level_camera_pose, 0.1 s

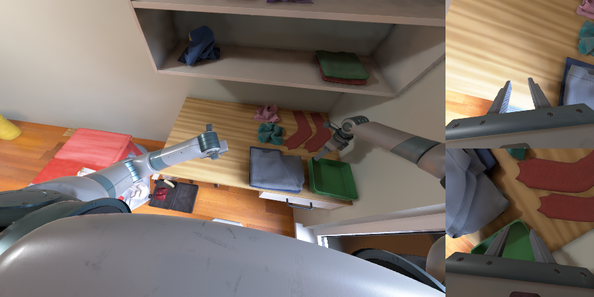R 550 734 409, 0 100 0, 81 0 58, 54. L -37 691 390, 5 94 34, 96 -14 23, 45. Base. Head 10 58. Camera 1641, 0 85 53, 100 0 0
R637684352500600500581500558054 L491673348505594534596486523045 B500500500 E500500

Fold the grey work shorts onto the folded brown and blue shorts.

B523500500
